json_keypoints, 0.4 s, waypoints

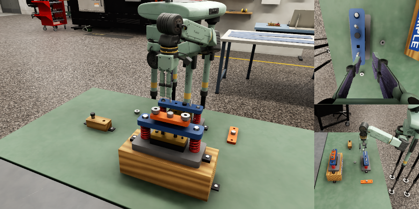R 598 343 155, 0 0 -100, 96 28 0, 31. Base. Camera 1247 817 505, -69 -56 -46, -63 77 1
{"arm": {"points": [598.6, 343.4, 274.7, 573.8, 336.4, 154.8, 622.7, 350.4, 154.7]}, "base": [0.0, 0.0, 0.000]}

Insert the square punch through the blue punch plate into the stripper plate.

{"arm": {"points": [697.8, 230.9, 251.0, 673.4, 223.8, 131.1, 722.2, 237.9, 131.0]}, "base": [0.0, 0.2, 0.000]}
